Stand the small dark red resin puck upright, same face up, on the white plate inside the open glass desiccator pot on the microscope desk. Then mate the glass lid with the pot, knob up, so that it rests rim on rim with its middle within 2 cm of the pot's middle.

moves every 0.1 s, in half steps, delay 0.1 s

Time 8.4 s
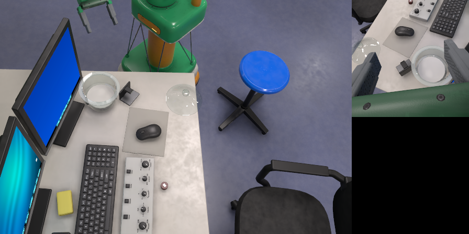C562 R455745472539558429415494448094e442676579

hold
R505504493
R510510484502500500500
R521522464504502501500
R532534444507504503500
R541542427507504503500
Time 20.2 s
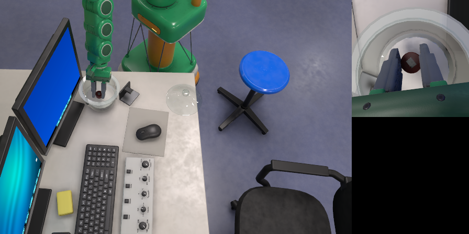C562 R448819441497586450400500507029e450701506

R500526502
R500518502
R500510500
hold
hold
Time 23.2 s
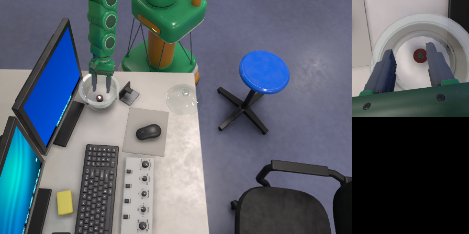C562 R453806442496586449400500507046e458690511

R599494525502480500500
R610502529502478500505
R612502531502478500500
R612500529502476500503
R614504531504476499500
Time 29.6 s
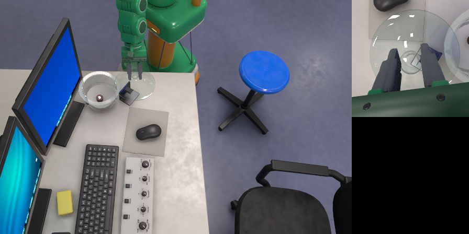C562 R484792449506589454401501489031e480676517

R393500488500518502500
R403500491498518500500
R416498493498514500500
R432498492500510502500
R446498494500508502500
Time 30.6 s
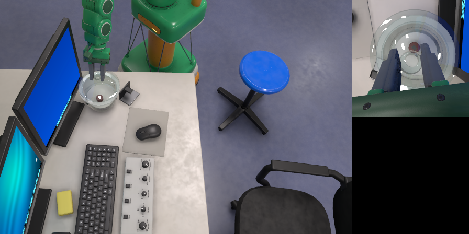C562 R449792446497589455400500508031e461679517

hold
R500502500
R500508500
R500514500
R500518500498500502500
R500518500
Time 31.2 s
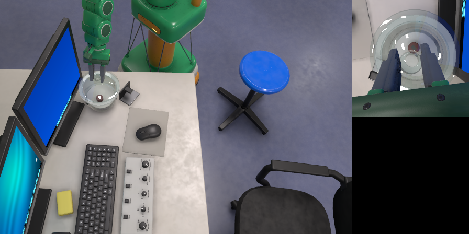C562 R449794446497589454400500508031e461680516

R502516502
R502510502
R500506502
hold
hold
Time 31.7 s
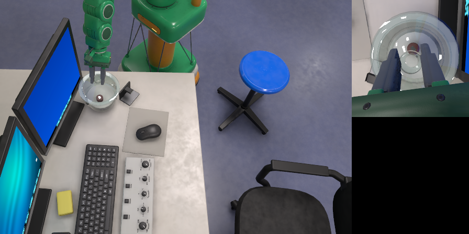C562 R448798446496589454400500508031e460683514

hold
R500498500500500500500
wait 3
R500500500500500500529
hold
hold
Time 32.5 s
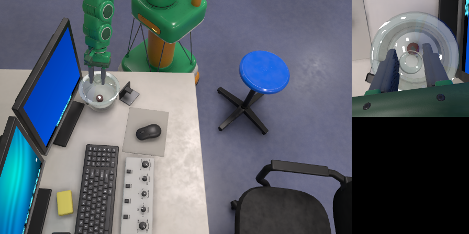C562 R448798446496589454400500508044e459683514

hold
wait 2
R500496502
R501490506
R502478512
R501458520
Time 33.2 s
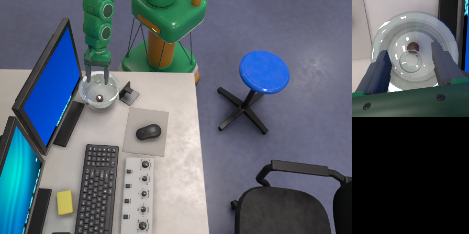C562 R449797446496589454400500508060e460682515

R500438526
R500424528
R502422526
R501428522
R500444516
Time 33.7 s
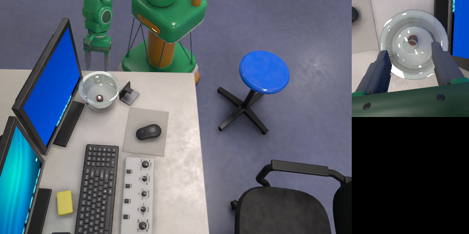C562 R449781453496588454400500508060e465671527

R500464510
R501480506
R500490502
hold
hold
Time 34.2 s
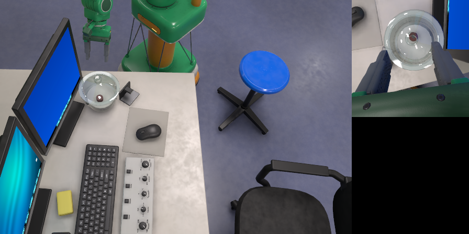C562 R450772456496589454400500508060e469665532

hold
hold
hold
hold
hold
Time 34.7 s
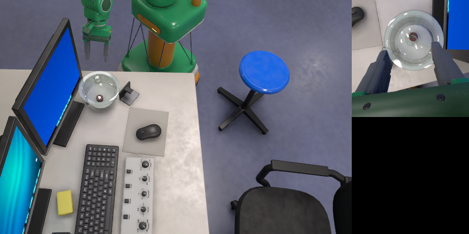C562 R449772456496589454400500508060e469665532

hold
hold
hold
hold
hold
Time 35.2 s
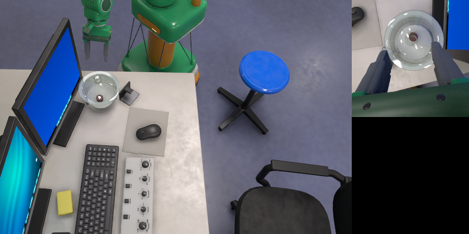C562 R449772456496589454400500508060e469665532

done
